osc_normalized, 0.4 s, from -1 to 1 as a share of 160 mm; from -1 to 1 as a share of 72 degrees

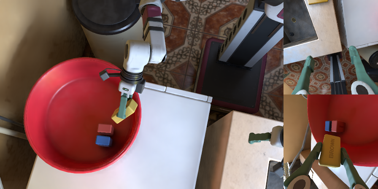R 500 -498 176, 66 -4 -75, -75 9 -66, 49. L 523 -64 308, 0 0 -100, 0 -100 0, 100. Camera 675 -393 1147, -23 -6 -97, -24 97 -1

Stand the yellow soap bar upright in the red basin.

[-0.010, -0.268, -0.183, 0.400, 0.064, -0.471, 0.24, 0.000, 0.001, 0.000, 0.000, 0.000, 0.000, -1.00]
